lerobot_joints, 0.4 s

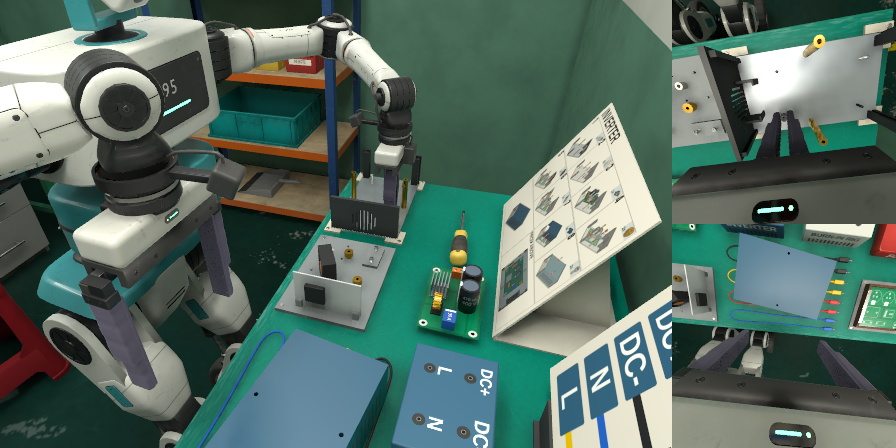R joints 121 65 -102 122 -70 97 -123, 356 -277 208, 0 0 -100, 0 -100 0, 128. L joints 87 61 -97 108 -94 81 -129, 431 294 31, 0 0 -100, -4 100 0, 12. Torso joints 323. Base. Camera 647 -531 579, -32 76 -57, 93 37 -3
{"right_j1.pos": 121.4, "right_j2.pos": 65.3, "right_j3.pos": -101.8, "right_j4.pos": 122.1, "right_j5.pos": -70.1, "right_j6.pos": 97.3, "right_j7.pos": -123.2, "right_grip.pos": 100, "left_j1.pos": 87.1, "left_j2.pos": 60.8, "left_j3.pos": -97.2, "left_j4.pos": 108.4, "left_j5.pos": -94.3, "left_j6.pos": 81.3, "left_j7.pos": -129.4, "left_grip.pos": 9, "t1.pos": 323.3, "forward.pos": 0.0, "left.pos": 0.0, "turn_left.pos": 0.0}

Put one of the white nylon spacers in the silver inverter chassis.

{"right_j1.pos": 121.4, "right_j2.pos": 65.3, "right_j3.pos": -101.8, "right_j4.pos": 122.1, "right_j5.pos": -70.1, "right_j6.pos": 97.3, "right_j7.pos": -123.2, "right_grip.pos": 100, "left_j1.pos": 86.3, "left_j2.pos": 60.6, "left_j3.pos": -97.5, "left_j4.pos": 108.2, "left_j5.pos": -95.0, "left_j6.pos": 80.4, "left_j7.pos": -129.4, "left_grip.pos": 21, "t1.pos": 323.3, "forward.pos": 0.0, "left.pos": 0.0, "turn_left.pos": 0.0}
